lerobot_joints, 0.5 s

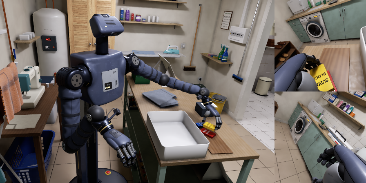R joints 7 9 10 139 14 -90 0, 481 -270 205, 34 0 -94, 94 0 34, 40, tips 15 19 124, 21 74 125, 4 74 125, -12 75 122, -27 77 109. L joints 31 57 -26 72 84 -52 -12, 595 447 78, 2 -28 -96, -99 11 -5, 71, tips 15 -6 125, 21 -92 125, 4 -92 125, -13 -92 122, -28 -89 109. Torso joints 783. Base. Camera 860 -758 769, -54 74 -40, 79 61 7
{"right_j1.pos": 7.4, "right_j2.pos": 9.3, "right_j3.pos": 10.4, "right_j4.pos": 138.8, "right_j5.pos": 14.0, "right_j6.pos": -90.3, "right_j7.pos": 0.2, "right_grip.pos": 42, "right_thumb_x.pos": 14.8, "right_thumb_y.pos": 19.4, "right_thumb_z.pos": 124.1, "right_index_x.pos": 21.1, "right_index_y.pos": 74.3, "right_index_z.pos": 125.3, "right_middle_x.pos": 4.2, "right_middle_y.pos": 74.4, "right_middle_z.pos": 125.3, "right_ring_x.pos": -12.4, "right_ring_y.pos": 74.8, "right_ring_z.pos": 121.7, "right_little_x.pos": -27.3, "right_little_y.pos": 77.3, "right_little_z.pos": 108.9, "left_j1.pos": 30.6, "left_j2.pos": 57.2, "left_j3.pos": -26.4, "left_j4.pos": 71.5, "left_j5.pos": 84.1, "left_j6.pos": -51.9, "left_j7.pos": -11.6, "left_grip.pos": 74, "left_thumb_x.pos": 15.4, "left_thumb_y.pos": -6.2, "left_thumb_z.pos": 124.6, "left_index_x.pos": 21.3, "left_index_y.pos": -91.8, "left_index_z.pos": 125.4, "left_middle_x.pos": 3.7, "left_middle_y.pos": -92.2, "left_middle_z.pos": 125.4, "left_ring_x.pos": -12.5, "left_ring_y.pos": -91.9, "left_ring_z.pos": 121.6, "left_little_x.pos": -27.9, "left_little_y.pos": -88.9, "left_little_z.pos": 109.2, "t1.pos": 783.2, "forward.pos": 0.0, "left.pos": 0.0, "turn_left.pos": 0.0}

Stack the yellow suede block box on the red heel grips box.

{"right_j1.pos": 7.4, "right_j2.pos": 9.3, "right_j3.pos": 10.4, "right_j4.pos": 138.7, "right_j5.pos": 13.9, "right_j6.pos": -90.3, "right_j7.pos": 0.2, "right_grip.pos": 42, "right_thumb_x.pos": 14.6, "right_thumb_y.pos": 18.6, "right_thumb_z.pos": 124.8, "right_index_x.pos": 21.0, "right_index_y.pos": 74.7, "right_index_z.pos": 125.6, "right_middle_x.pos": 4.2, "right_middle_y.pos": 74.8, "right_middle_z.pos": 125.7, "right_ring_x.pos": -12.4, "right_ring_y.pos": 74.9, "right_ring_z.pos": 121.7, "right_little_x.pos": -27.2, "right_little_y.pos": 77.1, "right_little_z.pos": 108.9, "left_j1.pos": 30.2, "left_j2.pos": 56.6, "left_j3.pos": -26.2, "left_j4.pos": 70.5, "left_j5.pos": 84.8, "left_j6.pos": -51.8, "left_j7.pos": -13.5, "left_grip.pos": 58, "left_thumb_x.pos": 14.4, "left_thumb_y.pos": -18.2, "left_thumb_z.pos": 124.7, "left_index_x.pos": 21.3, "left_index_y.pos": -85.2, "left_index_z.pos": 126.4, "left_middle_x.pos": 3.7, "left_middle_y.pos": -89.5, "left_middle_z.pos": 125.4, "left_ring_x.pos": -12.4, "left_ring_y.pos": -90.2, "left_ring_z.pos": 121.7, "left_little_x.pos": -27.8, "left_little_y.pos": -88.8, "left_little_z.pos": 109.3, "t1.pos": 783.2, "forward.pos": 0.0, "left.pos": 0.0, "turn_left.pos": 0.0}
